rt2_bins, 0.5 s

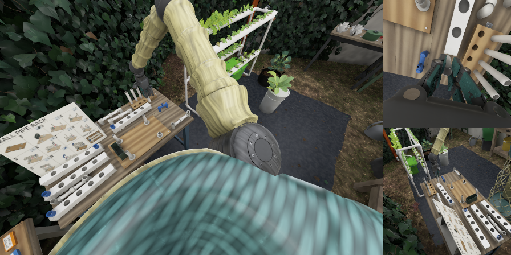R 845 -463 157, 1 0 -100, 99 -12 1, 15. Base. Camera 93 -57 852, 33 -44 -83, -80 -60 0

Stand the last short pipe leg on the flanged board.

0 50 175 137 128 128 128 254 128 128 128
